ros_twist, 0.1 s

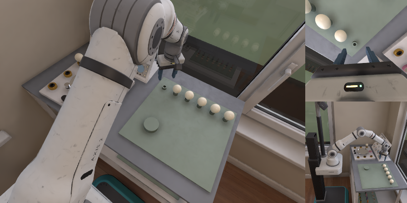R 707 98 120, 0 1 -100, -77 64 0, 61. Base. Camera 205 -106 671, 50 26 -82, 56 -82 8

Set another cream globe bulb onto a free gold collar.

twist: {linear: {x: 0.057, y: -0.172, z: -0.062}, angular: {x: -0.02, y: 0.03, z: 0.66}}
gripper: {position: 0.061}
cmd_vel: {linear: {x: 0.000, y: 0.000}, angular: {z: 0.00}}
